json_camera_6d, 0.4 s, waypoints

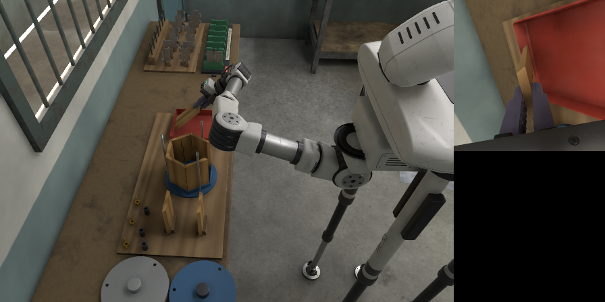R -113 -173 1361, -72 45 53, 69 52 50, 9. Camera 1829, 1 -68 -73
{"arm": {"position": [-0.113, -0.173, 1.361], "rotation": [0.049, -0.727, 0.685, 0.694, 0.518, 0.500], "gripper": 0.009}}

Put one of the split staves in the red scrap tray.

{"arm": {"position": [-0.113, -0.159, 1.375], "rotation": [0.049, -0.727, 0.685, 0.694, 0.518, 0.500], "gripper": 0.049}}
